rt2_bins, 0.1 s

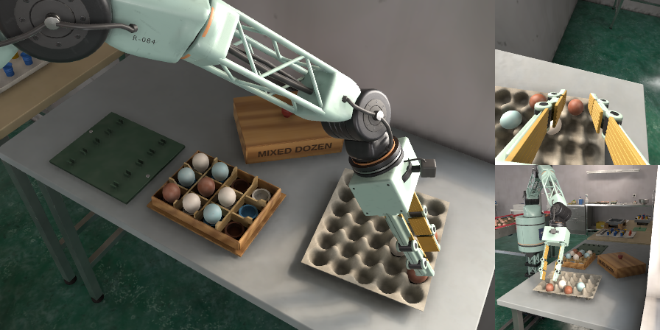R 753 -924 89, 6 -56 -83, -99 -11 0, 50. Base. Camera 129 -903 876, 59 36 -72, 53 -85 1

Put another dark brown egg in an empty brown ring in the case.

0 128 128 124 128 128 128 182 128 128 128
